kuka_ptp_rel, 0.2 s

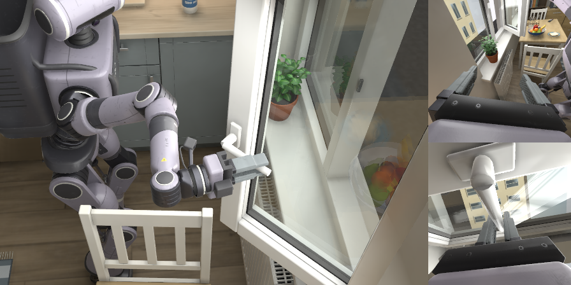R joints 126 18 85 68 148 103 -173, 490 -603 1368, 97 22 1, -1 -1 100, 21. L joints 64 64 -11 84 124 -95 126, 434 356 1264, 34 -86 -37, -92 -23 -30, 94. Torso joints 380. Camera 298 -1281 2257, 9 64 -76, 99 -10 3

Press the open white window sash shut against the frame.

R: PTP_REL {A1 -2.28, A2 -7.94, A3 -0.40, A4 7.37, A5 0.75, A6 -5.91, A7 0.66}
R: GRIP(0.2)
L: PTP_REL {A1 0.11, A2 -0.09, A3 -0.10, A4 -0.01, A5 -0.09, A6 0.01, A7 0.05}
